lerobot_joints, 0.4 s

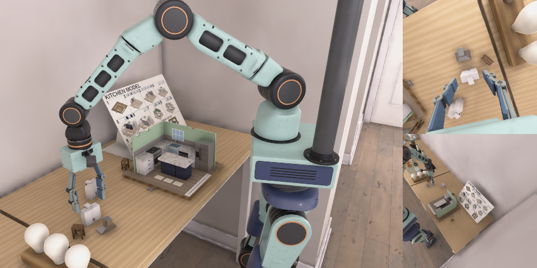R joints -22 53 -5 85 6 43 44, 570 184 83, 0 0 -100, 49 87 0, 74. Torso joints 454. Base. Camera 125 918 662, 13 -90 -41, -99 -15 1
{"j1.pos": -22.0, "j2.pos": 53.0, "j3.pos": -5.0, "j4.pos": 84.6, "j5.pos": 6.1, "j6.pos": 42.5, "j7.pos": 43.8, "grip.pos": 54, "t1.pos": 453.8, "forward.pos": 0.0, "left.pos": 0.0, "turn_left.pos": 0.0}

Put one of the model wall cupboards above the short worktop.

{"j1.pos": -21.8, "j2.pos": 55.3, "j3.pos": -4.8, "j4.pos": 84.4, "j5.pos": 6.3, "j6.pos": 40.4, "j7.pos": 43.5, "grip.pos": 54, "t1.pos": 453.9, "forward.pos": 0.1, "left.pos": 0.1, "turn_left.pos": 0.0}
